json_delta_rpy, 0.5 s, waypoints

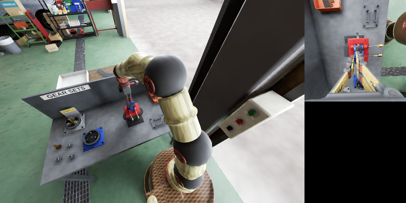R 590 176 286, -1 -1 -100, -100 -7 1, 4. Camera 49 170 931, 58 -20 -79, -32 -95 0

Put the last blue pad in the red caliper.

{"arm": {"position": {"x": -0.3, "y": 0.0, "z": -42.9}, "rotation": {"roll": 0.0, "pitch": -0.1, "yaw": 0.0}, "grip": 0.00}}
